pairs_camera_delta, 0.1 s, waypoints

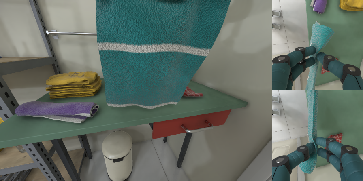R 108 -200 143, -4 77 64, -17 -64 75, 1, tips 0 -13 146, 12 5 146, -12 5 146. L -25 -193 126, -3 76 65, -14 -64 75, 1, tips 0 7 145, 12 -11 146, -12 -11 146. Base. Head 0 24. Camera 1072, 0 -91 -41

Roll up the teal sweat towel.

R: position x=+2 y=+1 z=+3 rotation rx=+0.1 ry=+0.6 rz=+0.0 grip=-1 thumb thumb_x=+0 thumb_y=+11 thumb_z=-5 index index_x=+0 index_y=-8 index_z=-4 middle middle_x=+0 middle_y=-7 middle_z=-3 | L: position x=-2 y=+1 z=+3 rotation rx=+0.5 ry=-0.4 rz=+0.0 grip=-1 thumb thumb_x=+0 thumb_y=-9 thumb_z=-4 index index_x=+0 index_y=+6 index_z=-2 middle middle_x=+0 middle_y=+8 middle_z=-3 | base forward=+0 left=+0 turn_left=+0.0 | head pan=+0.0 tilt=-0.7
